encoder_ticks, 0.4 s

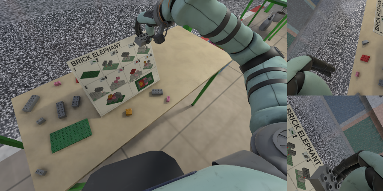R joints 65 58 -31 121 85 -98 61, 514 -150 355, 30 -5 -95, 82 52 24, 26, tips 13 19 104, 17 57 105, 3 58 105. L joints 45 100 -14 107 127 -87 37, 449 381 408, -1 0 -100, -95 30 1, 81, tips 13 10 103, 18 -89 104, 3 -90 105. Torso joints 269. Base. Camera 116 -22 604, 53 -19 -83, -29 -96 3
2784,2707,1699,3425,3014,935,2737,26,13,19,104,17,57,105,3,58,105,2564,3188,1893,3265,3498,1054,2469,81,13,10,103,18,-89,104,3,-90,105,269,0,0,2048

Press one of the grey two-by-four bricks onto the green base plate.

2897,2539,1548,3459,2948,805,2997,11,16,46,95,17,40,99,3,49,102,2562,3189,1895,3265,3498,1056,2468,81,13,10,103,18,-89,104,3,-90,105,269,0,0,2048
